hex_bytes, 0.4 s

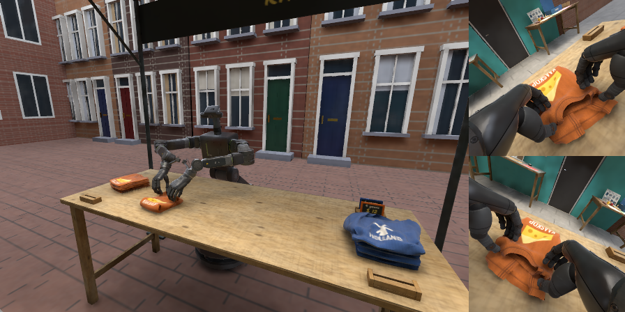R -429 498 1221, 20 96 -17, -51 -5 -86, 30, tips 15 24 124, 21 70 125, 4 70 125, -12 70 122, -27 72 109. L -340 498 1142, -22 96 16, 71 5 70, 33, tips 15 -23 124, 21 -71 125, 4 -71 125, -12 -71 122, -28 -73 109. Base. Camera 545, 0 22 98, 100 0 0

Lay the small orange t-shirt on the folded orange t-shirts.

82584676780080080084C7FE7AF8018018478017FF84A8017FF84780180584980182B7CA7678008008008277FE8407FF8007C48028007C08017FF7BF8017FF7BF801800800800
